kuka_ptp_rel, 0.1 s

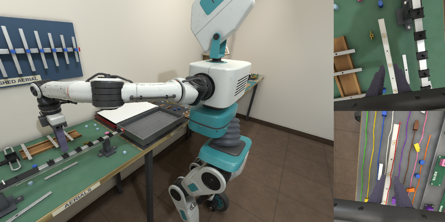R joints -12 76 27 83 -106 102 -103, 334 -632 856, 0 0 -100, 100 0 0, 26. L joints 115 72 -125 64 -78 83 -105, 444 607 871, 0 -1 -100, -100 5 0, 26. Torso joints 301. Base. Camera -232 754 1306, 56 -71 -42, -78 -63 3

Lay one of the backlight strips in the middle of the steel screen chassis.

R: PTP_REL {A1 0.04, A2 -0.02, A3 0.01, A4 0.07, A5 -0.02, A6 0.03, A7 0.37}
L: PTP_REL {A1 -1.05, A2 -0.32, A3 -0.03, A4 -1.42, A5 0.69, A6 -0.67, A7 -0.54}
